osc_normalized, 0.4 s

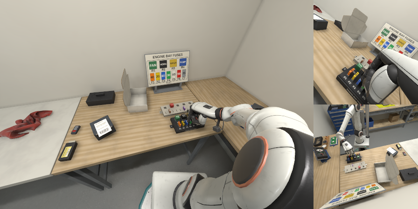R 453 -42 88, 15 24 -96, 79 56 26, 0, tips 30 63 114, 25 67 177, 9 62 106, -15 57 94, -31 55 85. Base. Camera 23 159 640, 72 2 -69, 3 -100 0

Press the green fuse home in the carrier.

[0.039, -0.130, 0.044, 0.000, 0.000, 0.000, 1.00, 0.000, 0.000, 0.000, 0.000, 0.000, 0.000, 0.000, 0.000, 0.000, 0.000, 0.000, 0.000, 0.000, 0.000, 0.000, 0.000, 0.000, 0.000]
